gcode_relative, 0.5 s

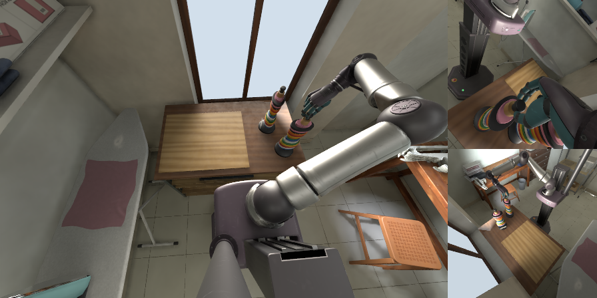R 448 -295 1161, 0 0 -100, -30 95 0, 29, tips 15 25 124, 24 68 126, 6 69 125, -10 40 66, -22 39 60. Base. Camera 6 147 1712, 46 -3 -89, -7 -100 0

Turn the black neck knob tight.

G91 G1 X-0.1 Y1.0 Z0.2 A0.1 B0.1 C-5.7 S9.7
M100 (thumb) 0.4 1.7 -0.3
M100 (index) 0.1 -3.9 -0.3
M100 (middle) 0.0 -6.2 0.0
